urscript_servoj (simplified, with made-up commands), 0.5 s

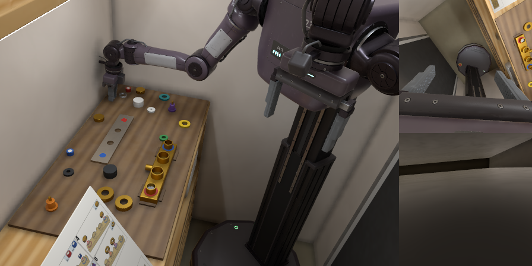R joints 13 23 56 60 -18 -81 1, 356 -661 29, 6 -5 -100, -68 -73 0, 22. L joints 166 47 -132 126 -83 48 164, 354 228 482, 0 0 -100, 19 -98 0, 110. Torso joints 885. Base. Camera 786 507 809, -49 -62 -61, -83 54 11
right: servoj([0.2246, 0.3944, 0.9827, 1.0496, -0.3102, -1.4149, 0.0217])
right: rq_move(203)
left: servoj([2.8965, 0.8290, -2.3022, 2.1949, -1.4459, 0.8415, 2.8610])
left: rq_move(0)
set_torso([0.885])
set_base([0.000, 0.000, 0.0000])

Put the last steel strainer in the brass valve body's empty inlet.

right: servoj([0.0923, 0.1417, 0.9567, 1.4796, -0.2473, -1.5068, 0.1605])
right: rq_move(217)
left: servoj([2.8985, 0.8318, -2.3039, 2.1961, -1.4477, 0.8410, 2.8586])
set_base([0.000, 0.000, -0.0004])
